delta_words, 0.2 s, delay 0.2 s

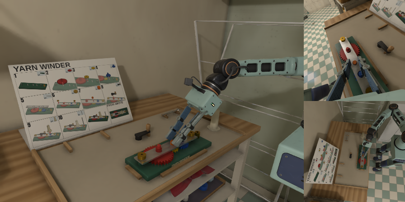R 90 341 611, -57 77 -29, -45 0 90, 28. Base. Camera 416, 2 34 94, 100 -4 0

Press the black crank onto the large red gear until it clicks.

R left 1 up 17 away 3 tipaway 0 B500500500
